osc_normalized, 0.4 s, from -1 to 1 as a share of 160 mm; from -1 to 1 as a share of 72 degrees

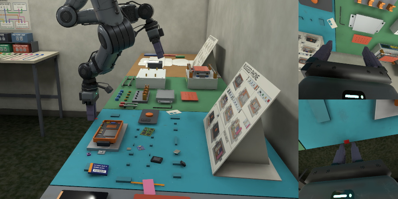R -15 24 10, 0 0 -100, 0 -100 0, 22. L 276 248 256, 34 0 -94, 0 100 0, 94. Base. Camera 313 -1079 458, -6 95 -31, 100 7 1

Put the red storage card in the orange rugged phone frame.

[0.014, 0.002, -0.003, 0.000, 0.000, 0.000, 0.60, 0.000, 0.000, 0.000, 0.000, 0.000, 0.000, -1.00, 0.000, 0.000, 0.000]
